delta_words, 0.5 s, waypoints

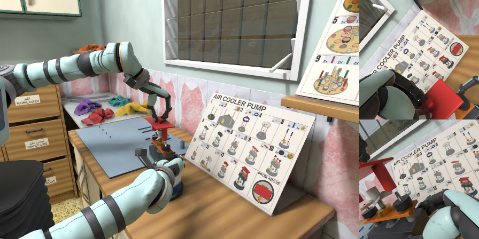R -45 333 617, -39 26 88, 91 0 41, 39, tips 13 16 104, 19 67 106, 4 68 106. L -59 213 653, 0 100 0, -91 0 -41, 8, tips 13 -27 104, 18 -48 105, 2 -48 105. Base. Camera 464, 0 32 95, 100 1 0

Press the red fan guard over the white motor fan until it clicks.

R near 2 tipaway 0 close 14t504537484i498472493m499484495 L right 2 down 6 tipaway 1 cw 2 tipright 3 close 8t502474488i499515493m501509495 B500500500
